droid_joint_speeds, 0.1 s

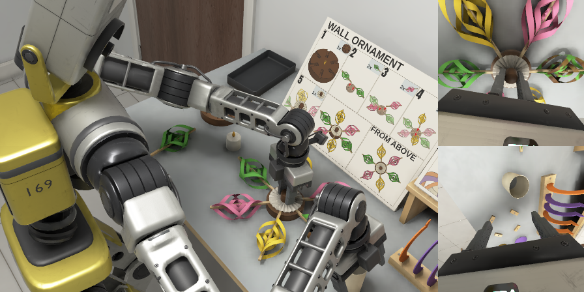R joints -5 68 13 122 -122 98 106, 373 -434 136, 27 -18 -94, 96 13 25, 84. L joints 63 -19 -71 53 -128 95 57, 430 -148 43, 0 0 -100, -16 -99 0, 24. Torso joints 385. Base. Camera -127 -742 974, 38 61 -70, 85 -53 0

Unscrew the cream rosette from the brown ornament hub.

[-0.01, -0.01, 0.01, 0.00, -0.01, -0.01, 0.00, 0.24, -0.01, 0.00, 0.01, 0.00, -0.02, 0.00, 2.04, 0.86, 0.003, 0.000, 0.000, 0.00]
